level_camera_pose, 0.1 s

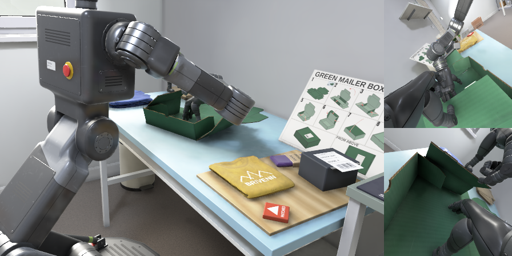R 18 478 1387, 0 100 3, -50 -3 86, 96, tips 17 -13 122, 21 106 124, 3 107 125, -13 107 122, -28 104 102. L -44 367 1429, 20 97 -16, -74 26 62, 28, tips 16 -17 107, 16 -76 107, 6 -44 74, -10 -41 66, -21 -39 60. Base. Camera 1253, 1 34 94, 100 -4 0
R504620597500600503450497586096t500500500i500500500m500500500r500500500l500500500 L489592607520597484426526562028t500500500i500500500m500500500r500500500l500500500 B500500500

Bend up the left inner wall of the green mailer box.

R505625595501600499450501587090t496506501m500481503r500501500l500499500 Li500500501m500500499
